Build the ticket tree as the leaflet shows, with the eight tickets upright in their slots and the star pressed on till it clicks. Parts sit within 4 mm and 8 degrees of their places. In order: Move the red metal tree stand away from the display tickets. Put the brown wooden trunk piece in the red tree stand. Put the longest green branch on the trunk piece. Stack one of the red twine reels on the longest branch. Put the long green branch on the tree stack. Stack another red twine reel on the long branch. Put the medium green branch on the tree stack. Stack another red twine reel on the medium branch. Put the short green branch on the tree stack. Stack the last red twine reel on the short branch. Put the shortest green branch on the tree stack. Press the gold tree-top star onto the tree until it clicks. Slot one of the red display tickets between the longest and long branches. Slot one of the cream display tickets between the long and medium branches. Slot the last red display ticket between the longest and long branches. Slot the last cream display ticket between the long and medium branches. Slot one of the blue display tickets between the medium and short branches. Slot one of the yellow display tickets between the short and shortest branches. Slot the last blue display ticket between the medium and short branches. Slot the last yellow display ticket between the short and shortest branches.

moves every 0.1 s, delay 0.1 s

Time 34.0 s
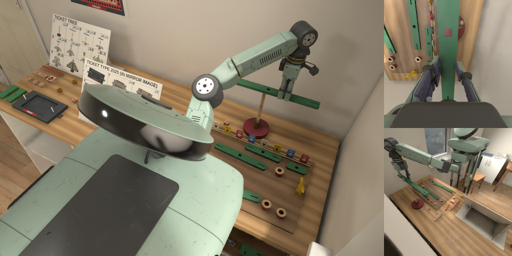C548 R589680460500600500547500588033e511656432

R500500508
R499500516
R499500518
R499501514
R499503508
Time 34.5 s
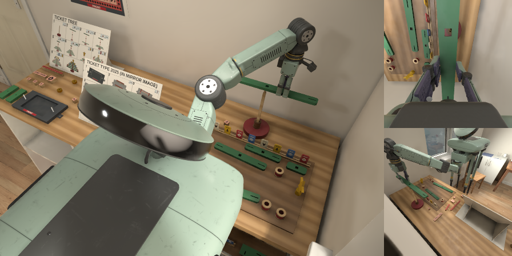C548 R588681467500600500547500588033e514656431

R499506504
R500509501
R500512500
R500514500
R500515500
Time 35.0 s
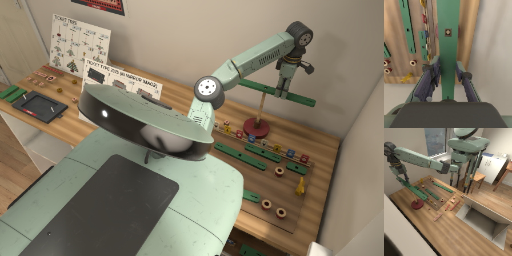C548 R588686468500600500547500588033e512659433

R500517500
R500520500
R500527500
R500533500
R500536500
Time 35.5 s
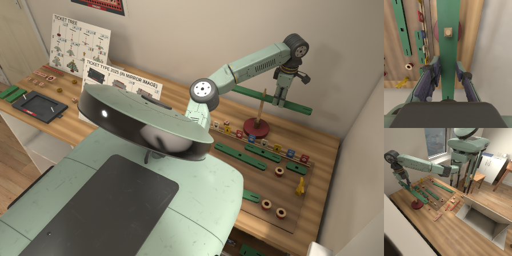C548 R588701468500600500547500588033e507665437

R500537500
R500537500
R500536500
R500536500
R500534500
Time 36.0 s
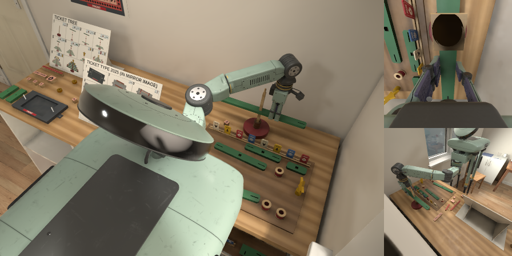C548 R588720468500600500547500588033e503675441

R500528500
R500521499500501500500
R499511498500504500500
R498504497500506500500
R498500497500506500500
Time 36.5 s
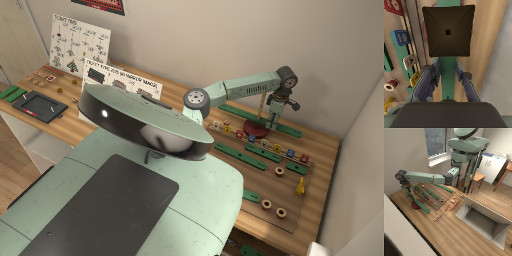C548 R588729467500600500551500586033e501679442

R499500497500506500500
R499500497
hold
hold
R500502501499500500500
R501505502499498500513
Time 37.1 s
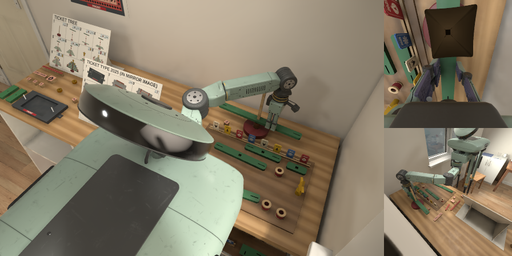C548 R587729466500600500554499584033e501679442

R501505501500498500500
R501504501500499500500
hold
hold
hold
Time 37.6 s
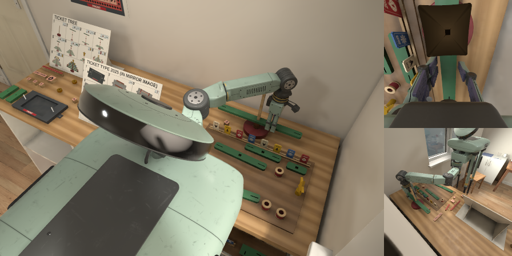C548 R588731467500600500552500585046e501680442

hold
R500486500
R497474499
R483474493502502503500
R467485487505504507500
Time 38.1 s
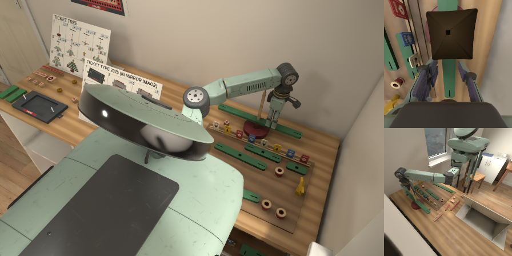C548 R585723466499600501553500585046e499675442

R457494483507505509500e467488500
R451499481507506510500e464489499
R449502481507506511500e466491498
R450503483507506511503e467490496
R449504484507506511500
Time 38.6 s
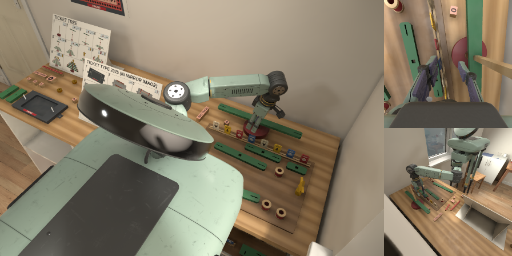C548 R560722456483597517562498578046e480669441

R448505485507506511500
R448506487507505511500
R447507488508505511500
R449507489508506510500
R451508490507506510500
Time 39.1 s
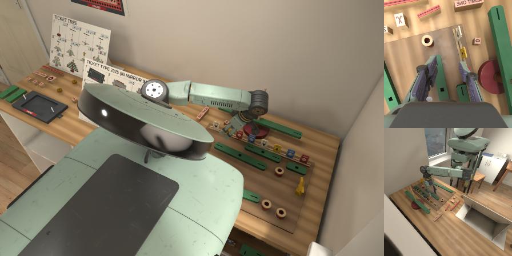C548 R532725449468588534571498571049e461663435

R456507493506505509500
R466506495505503507500
R480504497503502504500
hold
hold
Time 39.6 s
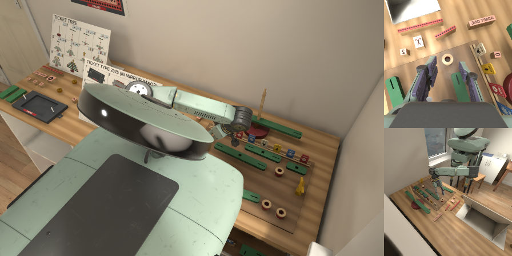C548 R517727447462582543575500566049e452661430

hold
hold
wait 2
R492508507500499500500
R486516514
R488524513
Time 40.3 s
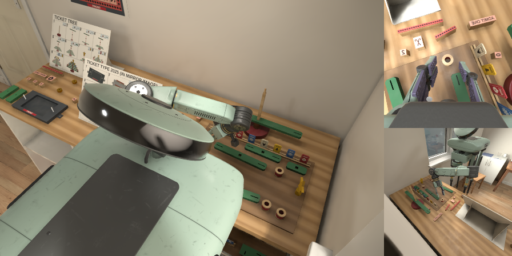C548 R514731450461582542574500567049e449663430

R494527507
R498522502
R500515500
hold
R500502500
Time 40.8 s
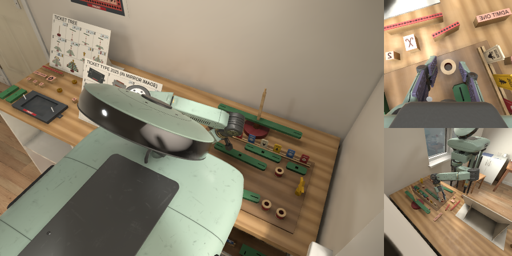C548 R513740452461582542574500567049e449667431

R499500500500499500500e498503500
R499500500500499500469e499505501
R500500500e499503501
Re500499500
hold
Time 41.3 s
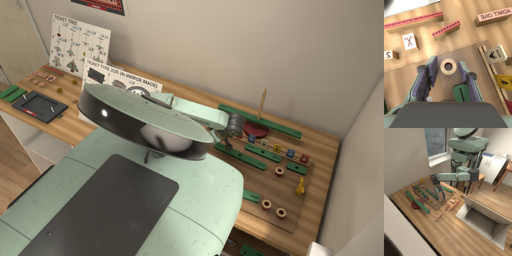C548 R512740452461582542574500567037e449668432

hold
hold
hold
hold
hold
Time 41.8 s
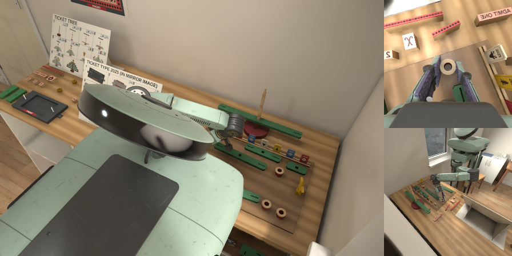C548 R512740452461582542574500567028e449668432

hold
R500485500
R502470501
R510461504500502500500
R519460507500504500500
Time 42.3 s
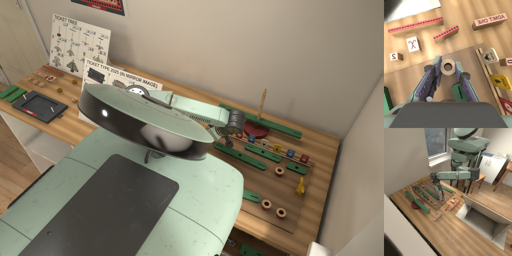C548 R513732452462582542574500567028e449663429

R528461511500507500500
R535462514501508500500
R539463515501509500500
R539464515500509500500
R538464514500509500500
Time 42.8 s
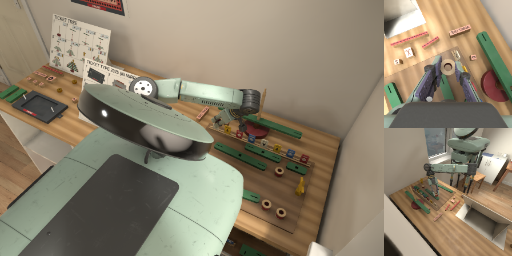C548 R533709460468582547583501555028e462654431

R538464514501509500500e528491503
R539464515501509500500
R539465515501509500500
R540464515501509499500
R540464515501509499500
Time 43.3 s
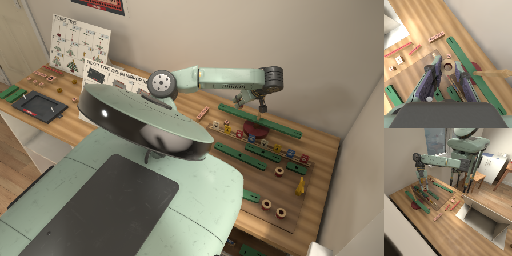C548 R552691467475582551591501542028e479649431

R541466516501509500500
R540470515501509500500
R532484512501507500500
R523498509502505499500
R513504506501503499500
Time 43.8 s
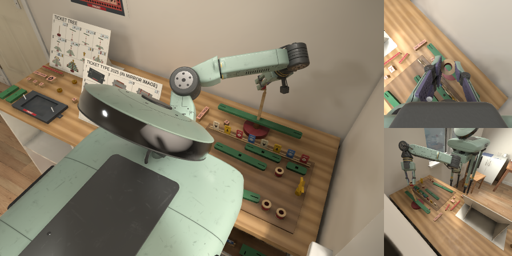C548 R572678474484582555596500528028e495647430

hold
hold
hold
hold
hold
hold
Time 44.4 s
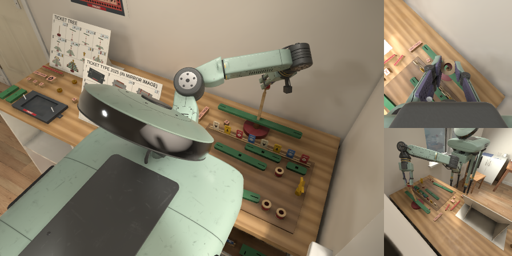C548 R573678475485582555596500527028e495647430

R500505500501500500500
R501510501501500499500
R500514501
R500515500
R500515500
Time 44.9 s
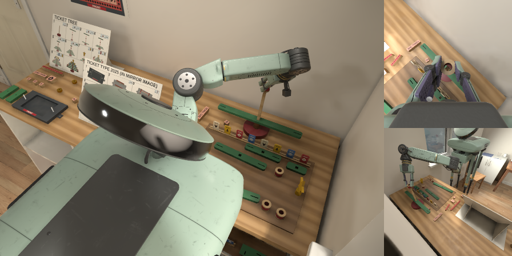C548 R574684475485582556596499527028e494649432

R500516500
R500520500
R500526500
R500531500
R500535500e497517509
